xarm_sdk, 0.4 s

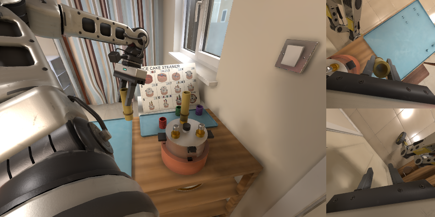R 210 -431 194, 0 0 -100, -66 75 0, 44. L 210 485 265, -40 -11 -91, -30 95 2, 32. Base. Head 55 33. Camera 91 73 490, 48 69 -54, 82 -57 0
right.set_servo_cartesian([210.4, -431.4, 194.4, 179.9, -0.2, -138.7])
right.set_gripper_position(342)
left.set_servo_cartesian([210.4, 485.0, 264.7, 178.9, -24.3, -162.1])
left.set_gripper_position(246)
base.move(0.0, 0.0, 0.0)
head.move(55.0, 32.5)

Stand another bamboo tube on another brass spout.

right.set_servo_cartesian([210.7, -431.2, 194.4, 179.8, -0.1, -138.7])
left.set_servo_cartesian([288.5, 397.0, 295.8, 180.1, -24.0, -145.9])
left.set_gripper_position(168)
